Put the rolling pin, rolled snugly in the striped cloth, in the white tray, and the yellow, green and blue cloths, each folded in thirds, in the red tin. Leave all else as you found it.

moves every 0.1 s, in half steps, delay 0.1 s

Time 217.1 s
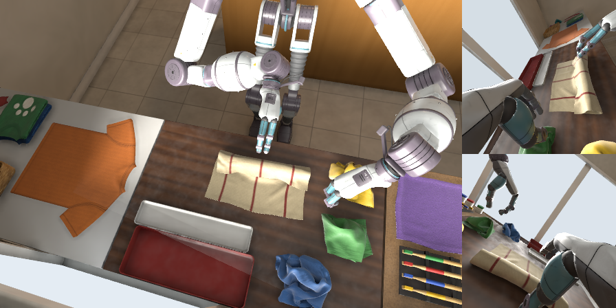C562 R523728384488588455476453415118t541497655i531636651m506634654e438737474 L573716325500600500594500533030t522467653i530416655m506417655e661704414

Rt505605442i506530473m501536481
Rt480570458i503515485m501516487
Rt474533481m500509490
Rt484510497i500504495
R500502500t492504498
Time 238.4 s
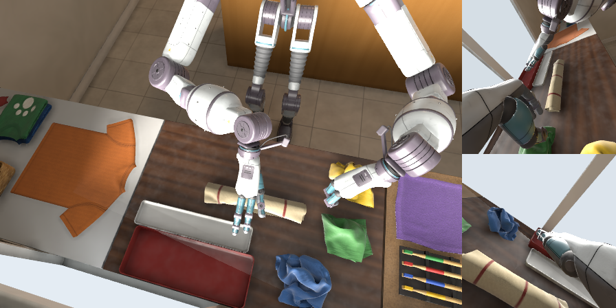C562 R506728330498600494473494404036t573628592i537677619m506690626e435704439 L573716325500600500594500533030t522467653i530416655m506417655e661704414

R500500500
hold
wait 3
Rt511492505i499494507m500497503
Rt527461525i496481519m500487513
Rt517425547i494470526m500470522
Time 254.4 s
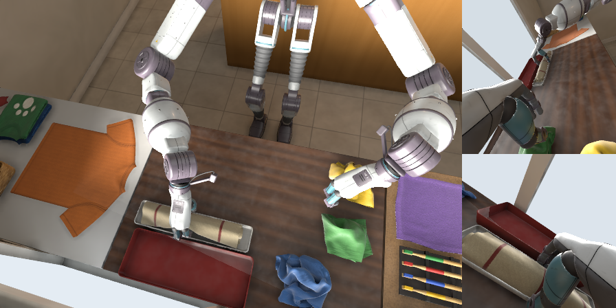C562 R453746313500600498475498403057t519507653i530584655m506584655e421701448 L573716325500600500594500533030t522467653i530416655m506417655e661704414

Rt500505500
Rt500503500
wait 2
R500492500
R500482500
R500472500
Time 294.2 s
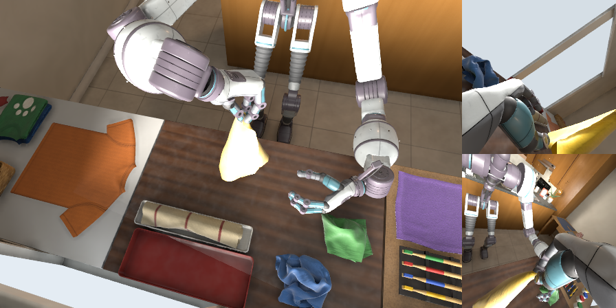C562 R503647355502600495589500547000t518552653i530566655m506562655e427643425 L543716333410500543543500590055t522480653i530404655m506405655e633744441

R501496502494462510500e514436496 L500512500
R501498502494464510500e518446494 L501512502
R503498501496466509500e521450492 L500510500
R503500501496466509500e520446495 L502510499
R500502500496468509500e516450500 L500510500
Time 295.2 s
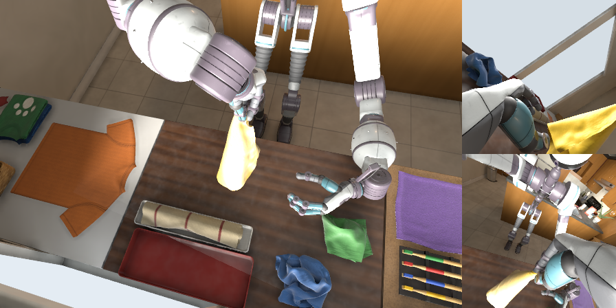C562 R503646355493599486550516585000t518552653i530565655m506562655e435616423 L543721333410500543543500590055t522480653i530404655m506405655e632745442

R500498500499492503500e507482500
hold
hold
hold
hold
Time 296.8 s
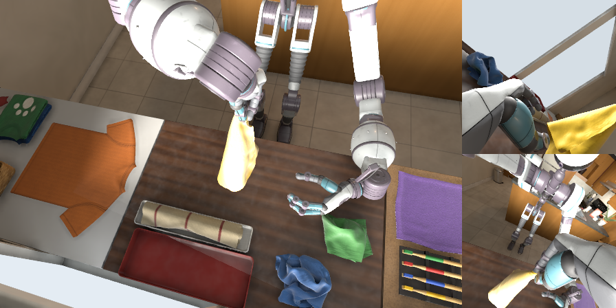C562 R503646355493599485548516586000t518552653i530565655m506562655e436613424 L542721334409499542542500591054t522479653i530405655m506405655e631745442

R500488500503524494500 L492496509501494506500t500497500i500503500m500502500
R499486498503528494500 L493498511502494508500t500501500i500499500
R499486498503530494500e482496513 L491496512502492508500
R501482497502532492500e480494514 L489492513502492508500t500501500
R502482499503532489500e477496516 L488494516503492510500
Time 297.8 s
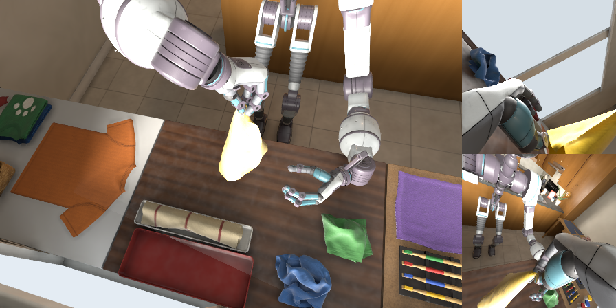C562 R504638355501600494589502546000t519552653i530566656m506561655e425613431 L538717340405483528528502596050t522478653i530407655m506407654e624754457

R500480500503538489500i499477490e466490529 L486494515504490511500
R499480498503538489500 L488494516503492510500
R499482498505538488500 L490492515502492511500
R502482499503536489500 L488492516502490511500
R500482500504534491500 L487494514503490512500
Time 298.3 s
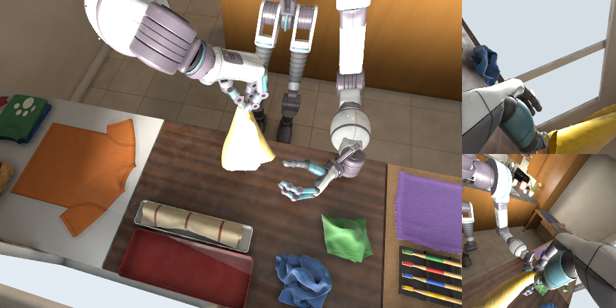C562 R505633355507600496598494518000t520553653i531566656m506561655e419612437 L535715343405475521521502598050t522478653i530407655m506407654e620757464

R500482500504532491500e471492530 L487494514503492510500e484510528
R500484500504532491500 L489494513503492510500e497506523
R502484499502530492500 L491494512502492508500e505504520
R500486500502528492500 L493494511502494508500e502504520
R500488500500524493500 L492496509502494508500e505502516
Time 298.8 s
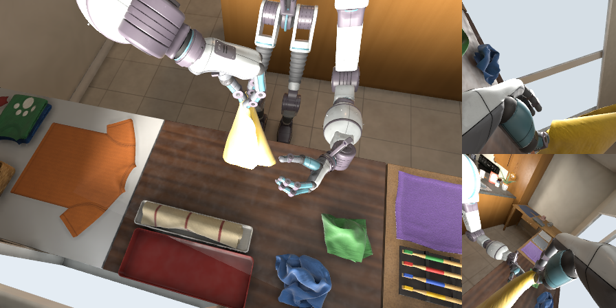C562 R505628354514599496598486488000t520553653i531566656m506561655e411610445 L532713346407467513513501599050t522478653i530407655m506407654e617759472

R500490500501522495500 L493498508501494506500e506502515
R500490500501518495500 L493498508500496504500e509500511
R500492500502514496500 L497496506500498504500e510500506
R500496500501508497500 Le506500503
L500500500501498502500
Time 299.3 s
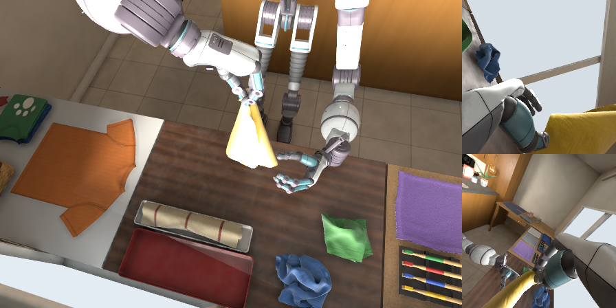C562 R505626355517599496595483474000t520553653i531566656m506561655e409608448 L531712348408463509510500599050t522478653i530407655m506407654e619760474

hold
hold
hold
L500500500
hold
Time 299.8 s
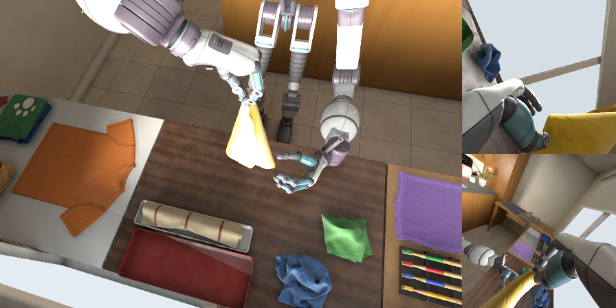C562 R505626355517598496595482474000t520553653i531566656m506561655e408608449 L531712348408462509509500600050t522478653i530407655m506407654e619760475

hold
hold
hold
hold
hold
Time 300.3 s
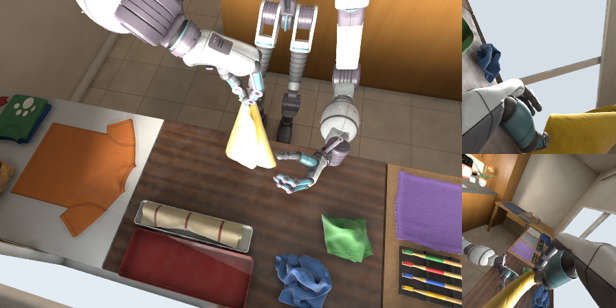C562 R505626355517598496595482474000t520553653i531566656m506561655e408608449 L531712348408462509509500600050t522478653i530407655m506407654e619760475

hold
hold
hold
hold
L494504490500508500500
L490508478501514502500
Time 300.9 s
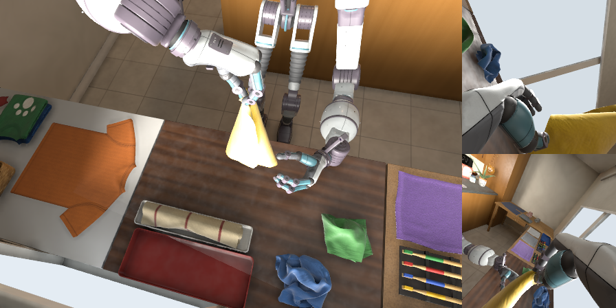C562 R505626355517598496595482474000t520553653i531566656m506561655e408608449 L531712348408462509510500600050t522478653i530407655m506407654e619760475

L487512466502522503500
L484516461502524503500
L482514457500526504500
L499502498500500500500
L499504498
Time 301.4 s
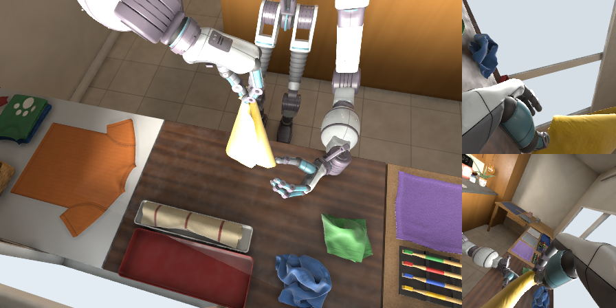C562 R505626355517598495595482474000t520553653i531566656m506561655e408608449 L529714344410461518520500598050t522478653i530407655m506407654e617758467

hold
hold
hold
hold
hold
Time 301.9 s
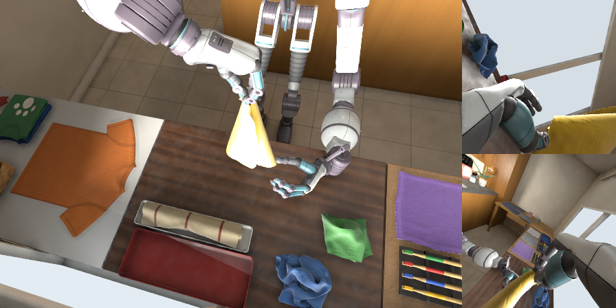C562 R505626355517598495595482474000t520553653i531566656m506561655e408608449 L529713345410461518520500598050t522477653i530407655m506407654e617758467

hold
hold
hold
hold
hold
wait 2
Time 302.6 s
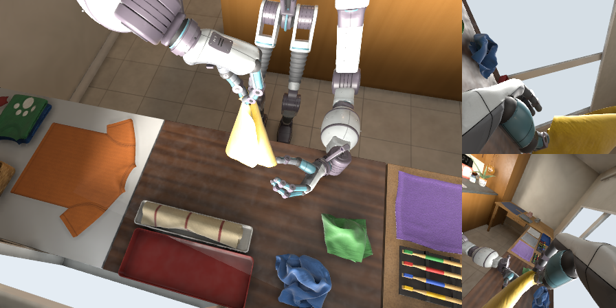C562 R505626355517598495595482474000t520553653i531566656m506561655e408608449 L529713345410461518520500598050t522477653i530407655m506407654e617758467

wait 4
L498502497
R500492496 L501494497
R500480496 L502484496
R498466497 L505472497
R498460501 L506466499
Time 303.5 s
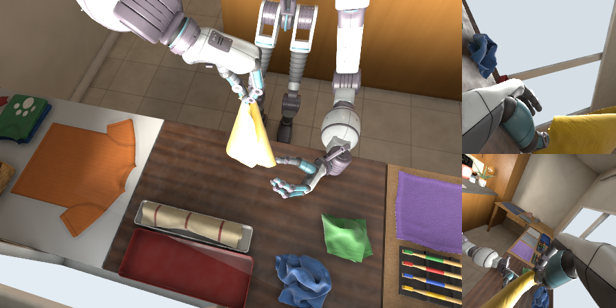C562 R505624354517598496595482474000t520553653i531566656m506561655e409607448 L529712344410461518520500598050t522477653i530407655m506407654e618758466

R501454502e512474500 L507460500
R501452502 L508458498
R500452500 L508458498
R500454500 L506458499
R500454500 L503460498
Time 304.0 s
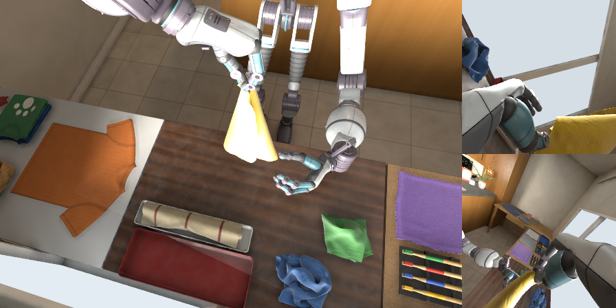C562 R505613355517598496595482474000t520553653i531566656m506561655e412602448 L531702344410461518520500598050t522477653i530407655m506407654e622756463

R500456500e515474498 L503458498
R500458500 L501462497
R500460500 L499464494500502500500
R500460500 L492466486500506500500
R499460498 L487466477501510502500
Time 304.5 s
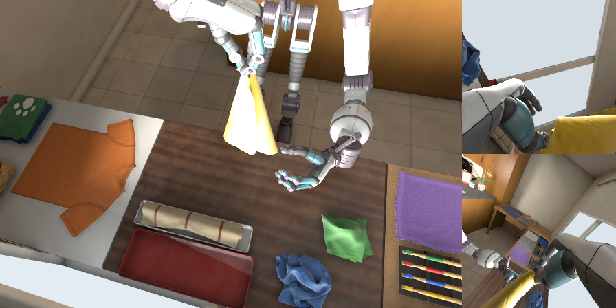C562 R505601355517598496595482474000t520553653i531566656m506561655e416597447 L531692343410461519521500598050t522478653i530407655m506407654e627753456

R499460498 L481466472501514502500
R500462500e515478498 L478466469501516502500
R500464500e514476501 L476468470500518500500
R501468502 L475470473500518500500
R500476500 L474472478500518500500
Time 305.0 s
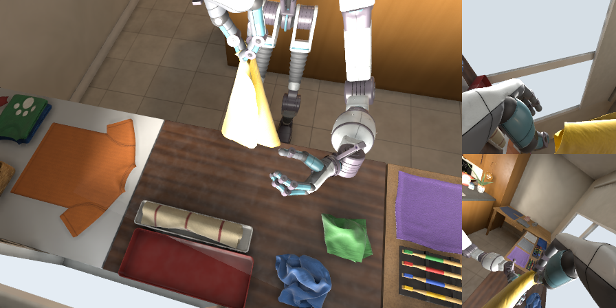C562 R505592354517598496595483474000t520553653i531566656m506561655e419592446 L526683336414460531534500594050t522478653i530407655m506407654e623748441

R500486500 L473474485501518502500
R499494498 L471476498501520502500
L471478510501520502500
L467480519500522500500
L463482524503522501500
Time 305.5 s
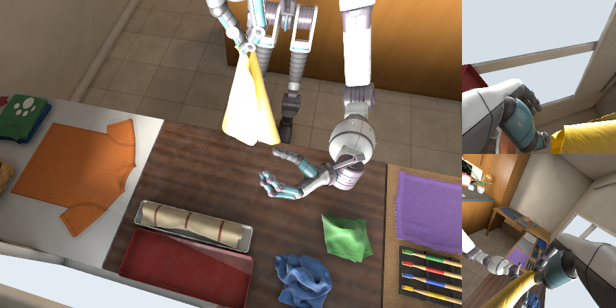C562 R505589354517598496595483474000t520553653i531566656m506561655e420591446 L520677335420458544548500588050t522477653i530407655m506407654e618744433

L466482522503520501500e489486474
L472490519500516500500
L485492511500510500500
hold
L501500502500500500500
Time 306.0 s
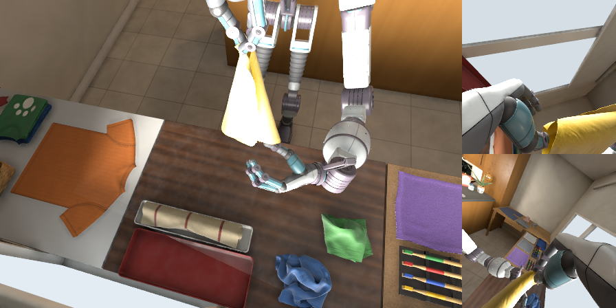C562 R505589354517598496595483474000t520553653i531566656m506561655e420591446 L513674341428457555561500579050t522477653i530407655m506407654e615741428

hold
hold
hold
L491496505
L485492511
L478488517
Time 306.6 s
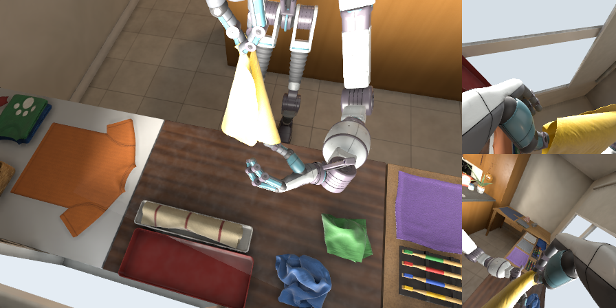C562 R505589354517598496595483474000t520553653i531566656m506561655e420591446 L513673341428457555561500579050t522477653i530407655m506407654e615741428

L474488519
L473488520
L475486521
L479490516
L483492514
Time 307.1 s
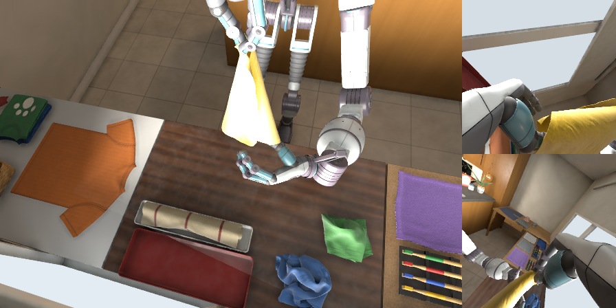C562 R505589354517598496595483474000t520553653i531566656m506561655e420591446 L506670346428457555561500579050t522477653i530407655m506407654e613742429

hold
L497498502
hold
hold
hold
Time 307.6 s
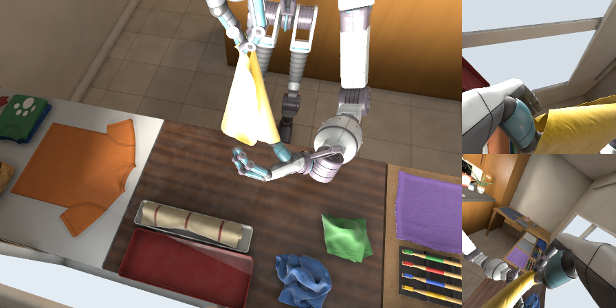C562 R505589354517598496595483474000t520553653i531566656m506561655e420591446 L504669348428457555561500579050t522477653i530407655m506407654e613742429

hold
hold
hold
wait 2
L497498502t500497500i500503500m500503500
L494496506t500496500i500505500m500505500
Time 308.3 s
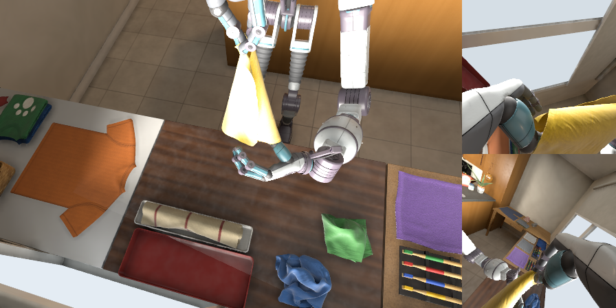C562 R505589354517598496595483474000t520553653i531566656m506561655e420591446 L504669348428457555561499579049t522477653i530407655m506407654e613742429

L492496507i500505500m500505500
L494496506t500496500i500505500m500505500
Li500505500m500505500
L498498501t500497500i500505500m500505500
Lt500497500i500505500m500505500
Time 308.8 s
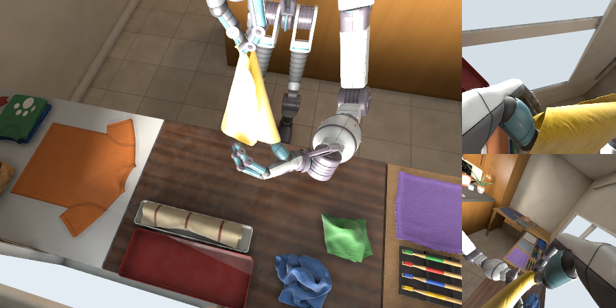C562 R505589354517598496595483474000t520553653i531566656m506561655e420591446 L503668349428457555561500579037t522472653i530415655m506415654e612742429

Lt500497500i500505500m500505500
Lt499497500i500505500m500505500
Lt499497500i500505500m500505500
Lt500496500i500505500m500505500
Lt500496500i500505500m500505500
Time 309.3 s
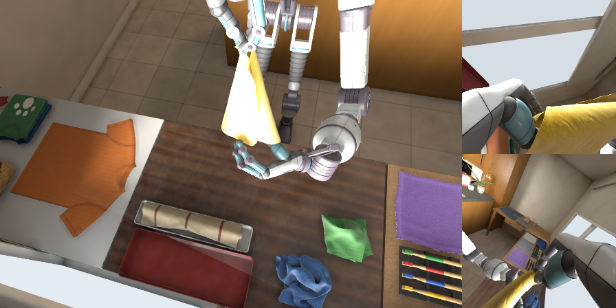C562 R505589354517598496595483474000t520553653i531566656m506561655e420591446 L503668349428457555561500579025t521468653i529423655m506423654e612742429

Lt500496500i500505500m500505500
Lt500496500i500505500m500505500
Lt500496500i500505500m500505500
Lt500496500i500506500m500505500
Lt500496500i500506500m500505500
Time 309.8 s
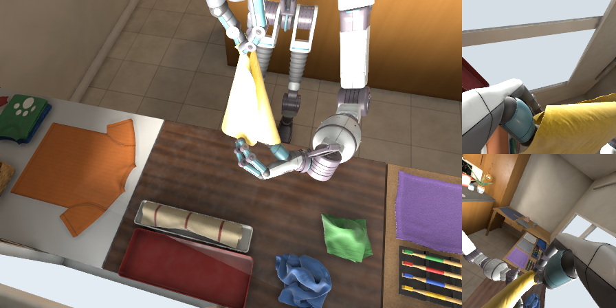C562 R505589354517598496595483474000t520553653i531566656m506561655e420591446 L503668349428457555561500579011t522462653i529430655m506431655e612742429

Lt500496500m500504500
Lt500496501m500503500
Lt500496501
Lt500495500i500502500m500502500
Lt500493500i500504500m500504500
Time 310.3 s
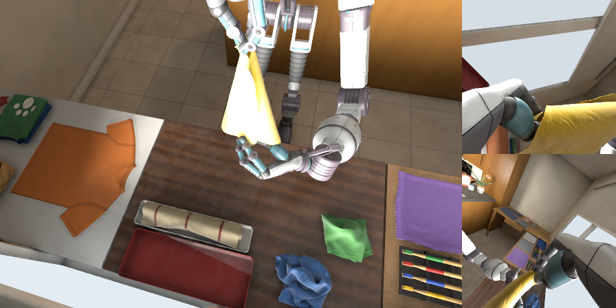C562 R505589354517598496595483474000t520553653i531566656m506561655e420591446 L503668349428457555561500579000t522456654i529435655m506436655e612742429

Lt500493499
Lt500493500i500504499
Lt500495499i500504499
Lt501483495i500512496m500504498
Lt503473489i499519492m500508495
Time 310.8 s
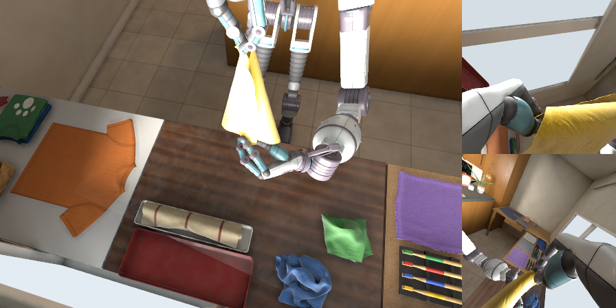C562 R505589354517598496595483474000t520553653i531566656m506561655e420591446 L503668349428457555561500579000t521453655i530436655m506439655e612742429

Lt504466485i498523490m501510494
hold
hold
hold
hold
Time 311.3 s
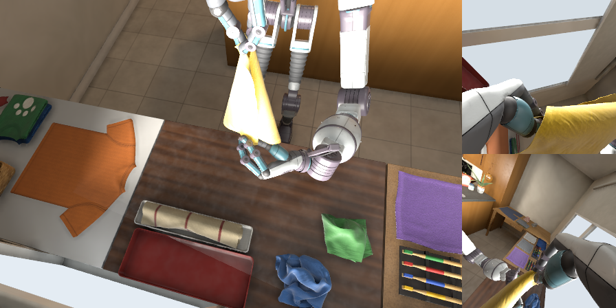C562 R505589354517598496595483474000t520553653i531566656m506561655e420591446 L503668349428457555561500579000t521452654i530438655m507441654e612742429

hold
hold
hold
hold
hold
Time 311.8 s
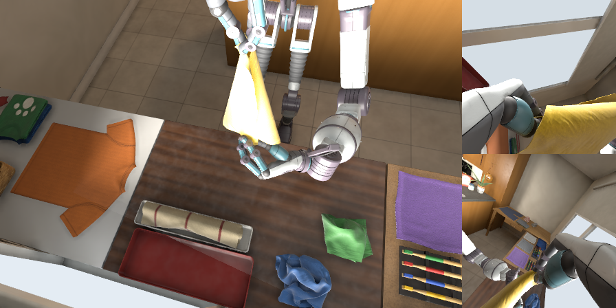C562 R505589354517598496595483474000t520553653i531566656m506561655e420591446 L503668349428457555561500579000t521452654i530438655m507441654e612742429

hold
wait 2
R493504504500498500500 L505498497497498495500
R487510505499498498500 L511496496493496488500
R482514508496496498500 L518494492490494483500
R480514509496496498500 L517494490489494481500
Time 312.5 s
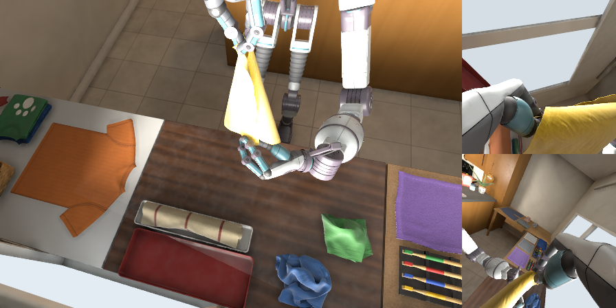C562 R504590355518598495595482475000t520553653i531566656m506561655e418593447 L504668348425463555559499580000t521452654i530438655m507441654e617740426

R475514510497494499500 L521492488486494480500
R474516511499494498500e479516512 L521490488485492478500
R472520512497494499500e477514516 L524492489486492476500
R472520512496494498500e475518517 L524490489485492474500
R470520513496492498500e476522514 L525490488482492473500m500508496e564448470
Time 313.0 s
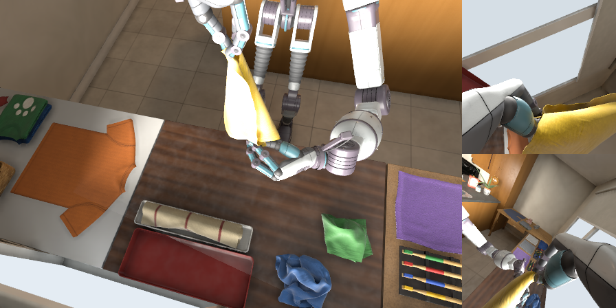C562 R497595357519598493596480480000t520553653i531566656m506561655e412597450 L509667345417484553554498584000t521452654i530438655m507441653e630731419

R470522513498492497500 L525488488482490473500
R470522513498492497500 L525488488484490472500
R469526511496494498500 L526490489484492472500
R472526512496494498500 L525490490485492474500t504467486
R473526513498492497500 L523490491485492474500
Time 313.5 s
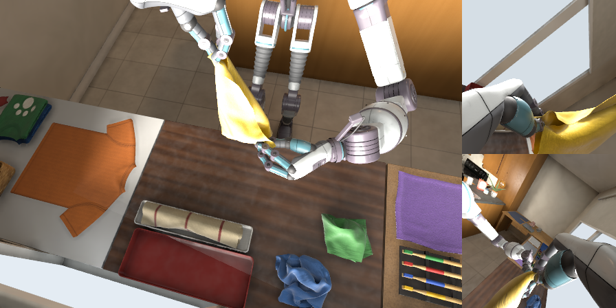C562 R491600360522597492596477486000t520553653i531566656m506561655e407602453 L515666342412509547547498588000t521452654i531438655m506442653e642720414

R475528512498492497500e481522511 L522490494485492474500
R476530511499492498500e481520515 L523490496485494474500
R478534510499492498500e482524513 L525490499488494475500
R478536510498492497500e481530511 L524490502490494475500
R478538510497492495500e478532515 L525488504489494474500
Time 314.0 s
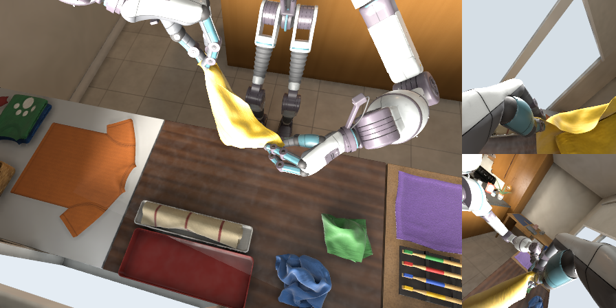C562 R485607363525597491597475493000t520553653i531566656m506561655e402609456 L520665341414533539542500591000t521452654i531438655m506443653e651708410

R476544511497492495500e478532515 L525490504491494473500
R479546512497490495500 L526488508491494473500
R478548510498490497500 L527490510491494473500
R481552511498490497500 L525490511491494473500
R479552512497492495500 L527490510491494473500
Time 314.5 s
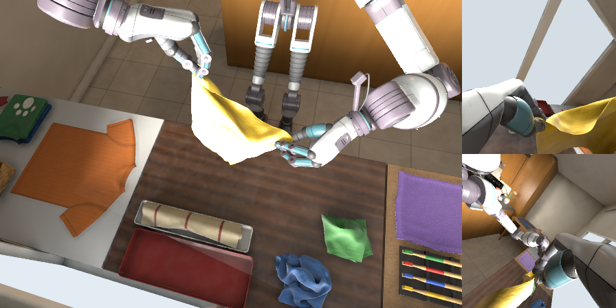C562 R479619366529595490596471502000t520553653i531566656m506561655e396619460 L528663342423557530536498593000t521452654i531438655m506443653e660694407

R479554512497492495500e482534517 L524492514491496473500
R482554513497490495500e482532517 L522492515489496474500
R484554512497490495500e486530515 L521492516488496475500
R484558512499492494500 L521494516488494475500
R484560512499492494500 L518494520484494477500
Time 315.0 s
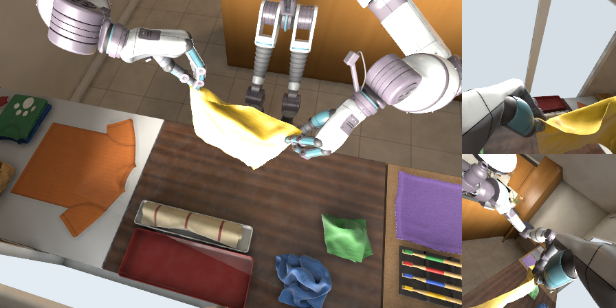C562 R475631369534593490594467509000t520553653i531566656m506561655e392627464 L534662345435573522531499595000t521452654i531438655m506443653e663686405

R484572512498492492500 L517498522482494476500
R486574512496490493500e483544523 L517498525480496477500
R486578515496490493500e486542520 L518496527477496476500
R487574514496490493500e487540521 L517496529476496479500
R489568513498492492500e491540517 L516494528477496481500
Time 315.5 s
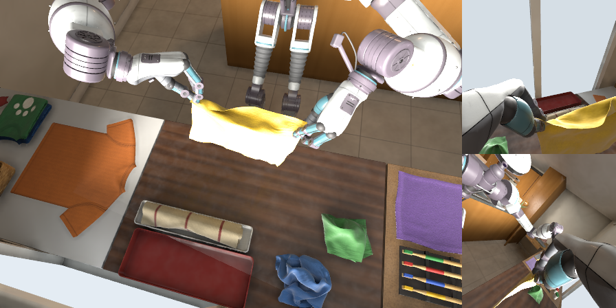C562 R471649372540591490591462517000t520553653i531565655m506561655e388638469 L539663350451587506527509596000t521452654i531438655m506443653e667680404

R490558510499494494500e491532517 L513500523482496485500
R493546508498496497500 L509500516486498487500e507486500
R496528505499496498500 L505502509
L504494502496500498500
hold
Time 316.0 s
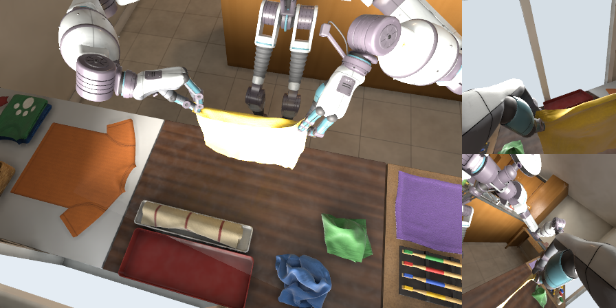C562 R470661375546589491588457523000t520553653i531565655m506561655e386645472 L542662354461592491526520594000t521452654i531438655m506443653e669676405

hold
hold
hold
hold
hold
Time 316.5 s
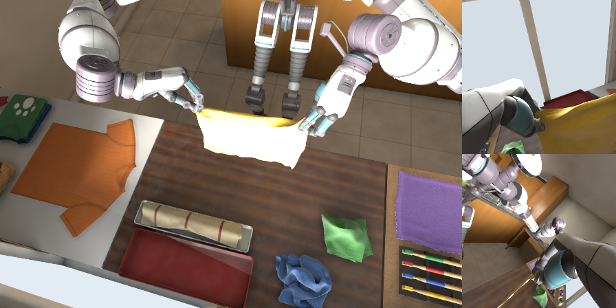C562 R470662375545589491588457523000t520553653i531565655m506561655e387645472 L543662354461592491526521594000t521452654i531438655m506443653e670676405

hold
hold
hold
hold
hold
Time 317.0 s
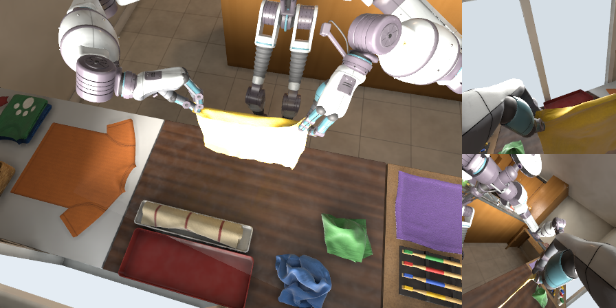C562 R470662375545589491588458523000t520553653i531565655m506561655e387645472 L543662354461592491526521594000t521452654i531438655m506443653e669676405

hold
hold
hold
hold
hold
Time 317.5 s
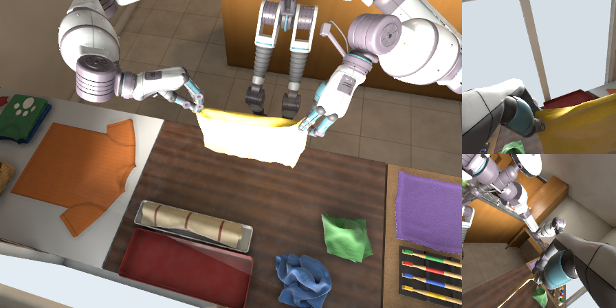C562 R470662375545589491588458523000t520553653i531565655m506561655e387645472 L543662354461592491526521594000t521452654i531438655m506443653e669676405

hold
hold
hold
hold
R502500511 L503502510499506498500
R505502520 L507502519499514498500
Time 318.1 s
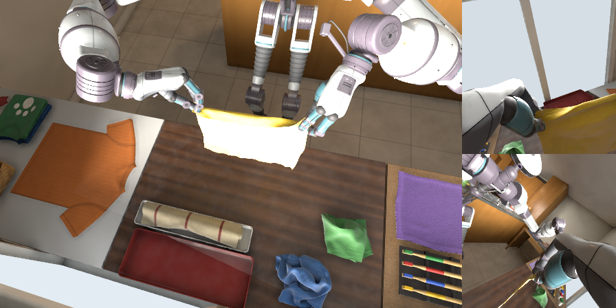C562 R470662375545589491588458523000t520553653i531565655m506561655e387645472 L543662354461592491526520594000t521452654i531438655m506443653e669676405

R506502531 L510502529498518497500
R507500535 L510502533498522497500
R509500539 L512504537500524496500
R508502542 L513504539500526496500
R510504545e486498536 L514504540500528496500
